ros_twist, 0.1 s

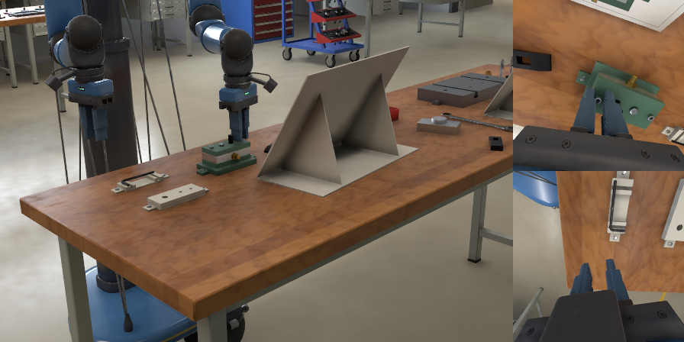R 401 -341 132, 0 0 -100, 97 23 0, 24. L 497 3 72, -1 0 -100, 19 -98 -1, 15. Base. Camera 1734 -1095 571, -69 64 -34, 69 73 -3

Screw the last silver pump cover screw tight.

right_twist: {linear: {x: 0.000, y: 0.000, z: 0.000}, angular: {x: 0.00, y: 0.00, z: 0.00}}
right_gripper: {position: 0.024}
left_twist: {linear: {x: 0.004, y: 0.001, z: 0.004}, angular: {x: 0.00, y: 0.00, z: 2.11}}
left_gripper: {position: 0.015}
cmd_vel: {linear: {x: 0.000, y: 0.000}, angular: {z: 0.00}}
